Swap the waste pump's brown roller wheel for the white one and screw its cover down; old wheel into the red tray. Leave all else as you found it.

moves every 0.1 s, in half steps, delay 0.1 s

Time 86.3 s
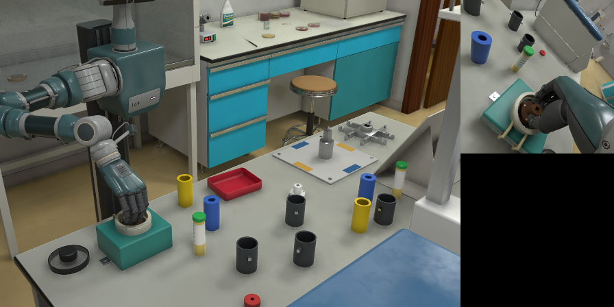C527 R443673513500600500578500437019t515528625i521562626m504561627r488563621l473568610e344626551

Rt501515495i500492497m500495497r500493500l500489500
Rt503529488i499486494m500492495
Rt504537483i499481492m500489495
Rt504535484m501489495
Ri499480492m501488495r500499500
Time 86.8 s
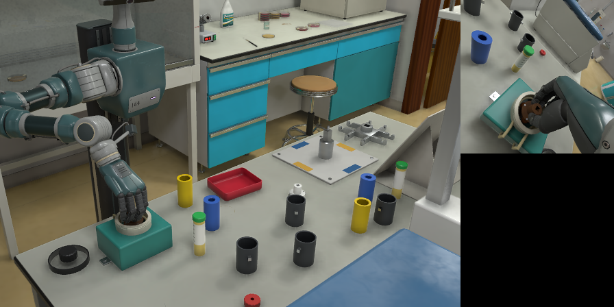C527 R442673513500600500578500437015t515531624i522561625m503561625r488556621l472557610e344626551

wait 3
R503492501
R503484501
R503478501
R501474504
R501470504499500498500
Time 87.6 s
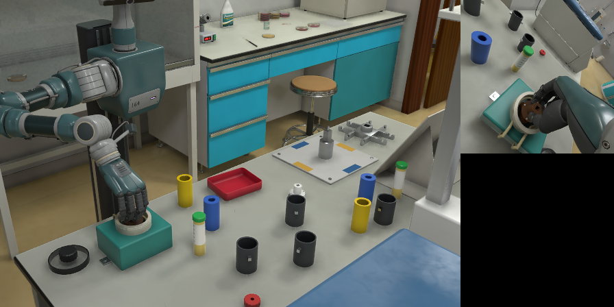C527 R442672513499600500578501437014t516532624i523561625m503561626r488555621l472557610e344626551

R501470504t504533485i496479491m501487494
R501478504
R501480504
hold
hold
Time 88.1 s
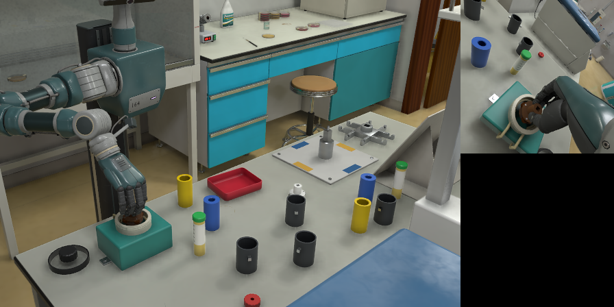C527 R443669513500600501578501437015t515531624i518562626m503561626r488555621l472557610e344626551

R499474503
R501462502
R501452502t504534484i502478491m502488494
R501444504
R500444504
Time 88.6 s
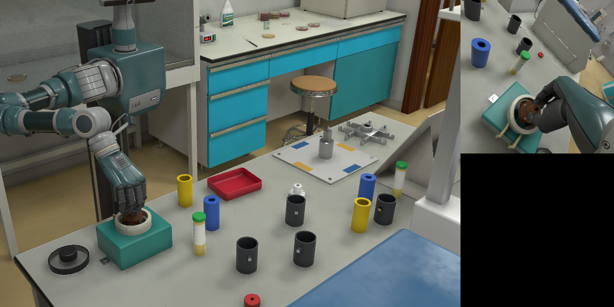C527 R443662513501600499578499437000t518546619i518555623m504553622r488555621l472557610e345625551

R498482505t502520490i502484494m500494499r500497500l500497500
R502498499
Rt497491506i501500501m500503504r500497500l500496500
Rt497491506i498497501m500502504r500498500
Rt498494505
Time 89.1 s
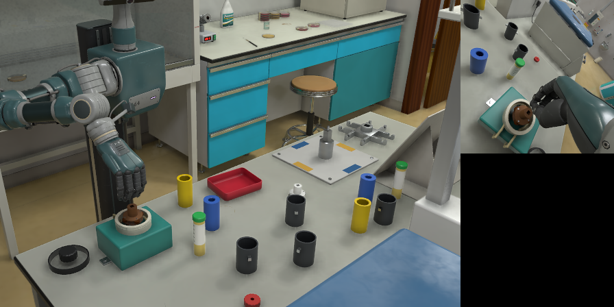C527 R443659513500600500578500437000t516544623i521556626m504551625r487551622l472553610e346624551

R499498503t499491502i500504500m500508501r500509500l500507500
R501500502t500487501i500511500m500513500r500512500l499515500
R501504504t500483500i500517500m500513500r500515500l500514500
R500506504t500484500i500515500m500514500r500515500l500512500
R497506503m500512500l501510500
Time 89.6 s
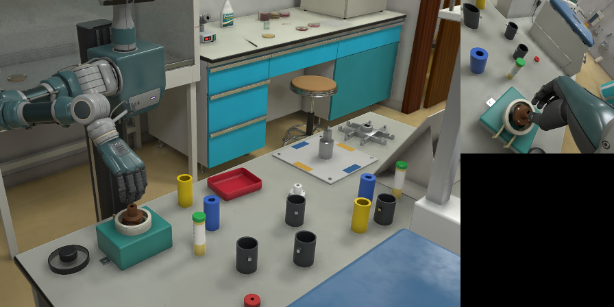C527 R443660513500600500578500437024t515527625i521567626m504564625r487565622l472567610e346624551

R497504503r500507500l501508499
R500504504
R501504504i500501500
R500504504
R500504504
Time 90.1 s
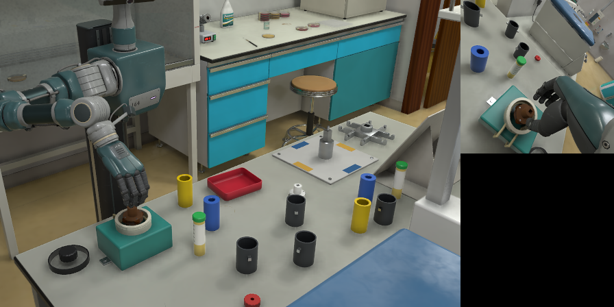C527 R443661513500600500578500437040t515520625i521574626m504575625r487574622l473576609e345625551

R500504504
R499506503
R499504503
R499502503
hold
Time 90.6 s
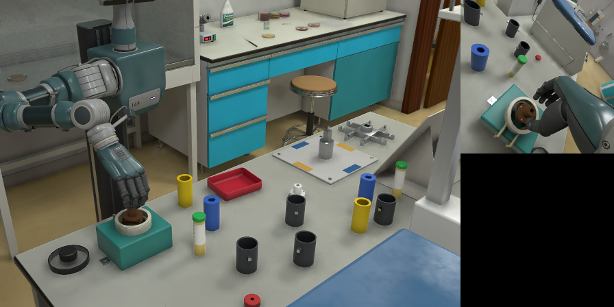C527 R443663513500600500578500437040t515520625i521574626m504575625r487574622l473576609e345625551

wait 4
R500498504
hold
hold
R499508503t500503500i500498500m500499500r500499500l500498500
R499516503t500506500i500494500m500495500r500495500l500494500
R501522502t500506500
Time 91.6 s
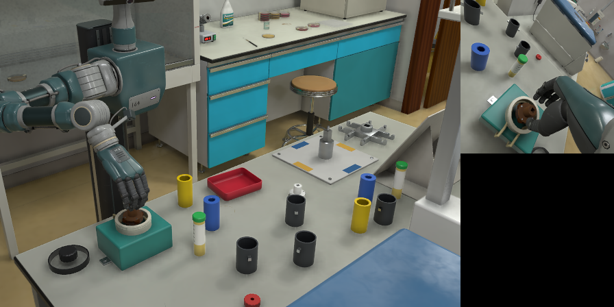C527 R442665513500600500578500437035t515522625i521572626m504573625r487573622l473574609e344625551

R501520502t500506500i500494500m500495500r500495500l500495500
R501518502t500505500i500494500m500495500r500495500l500495500
R500512504t500505500i500494500m500495500r500495500l500495500
R500506504t500505500i500494500m500495500r500495500l500495500
Rt500505500m500495500r500495500l500496500
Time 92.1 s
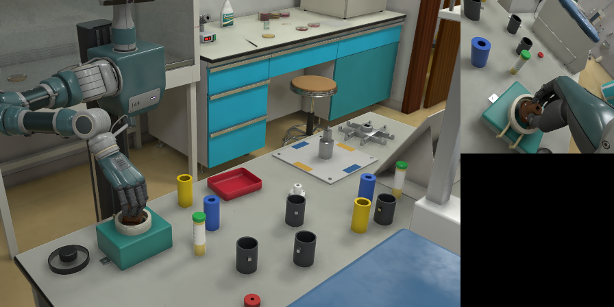C527 R442669513500600500578500437019t515530625i521564626m504565626r487565622l473566609e344626551

Rt500502499i500498499m500499499r500494500l500495500
Rt501517494i499490497m500496498r500495500l500496500
Rt503531486i499483493m500492496
Rt505540479i499477490m500489495
Rt505538480m501488495
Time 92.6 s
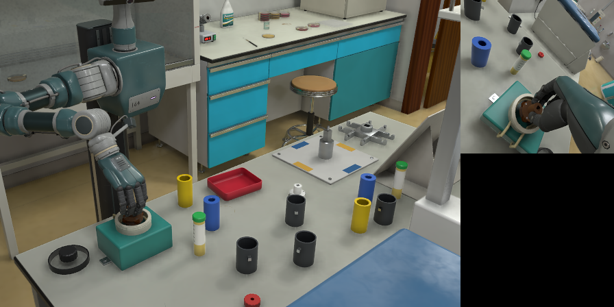C527 R442669513500600500578500437014t515534624i523562625m504564625r487558622l473560609e344626551

Rt505537481m501487495r500499500l500499500
Ri495480491
Rm501485494
hold
hold
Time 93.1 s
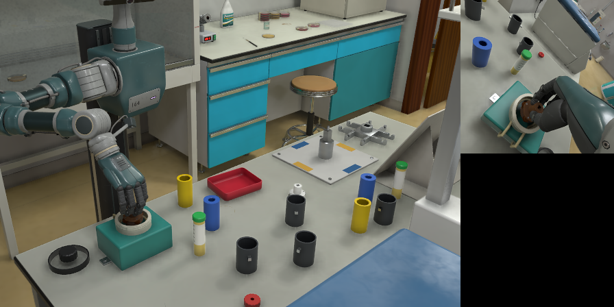C527 R442669513500600500578500437013t514535623i522559625m504566626r487557622l473559609e344626551

R499488498
R499478498
R499470498497500499500
R500462500t508537481i497479491m501482492r500498500l500498500
R502454499t506538480i497478491m501484494
R502446499
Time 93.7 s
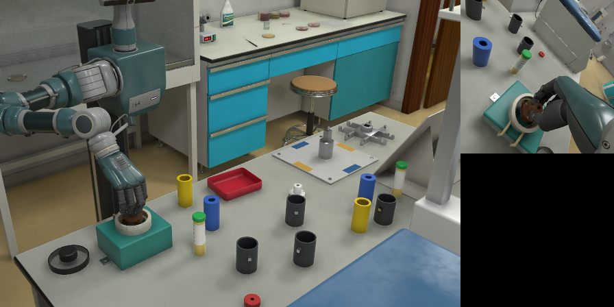C527 R442668514499600502578502438012t515537623i519562626m502567627r487556622l472558609e344626551

R501440497
R495454498t501525485i503480491m501486494r500498500l500498500
R500484500
Rt496487506i504500501m500505504r500498500
Rt496491506i503496501m500503505r500497500l500497500
